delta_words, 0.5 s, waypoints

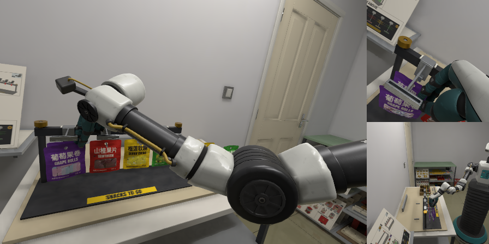R -258 205 441, -32 95 -1, -59 -19 79, 0, tips 15 41 125, 24 52 126, 6 54 125, -10 42 56, -22 42 51. Base. Camera 1230, 3 24 97, 99 -14 0

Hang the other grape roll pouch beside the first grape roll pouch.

R left 4 down 4 away 7 tipaway 1 cw 9 tipright 2t502519493i497490496m499492496r500500500l501499501 B500500500
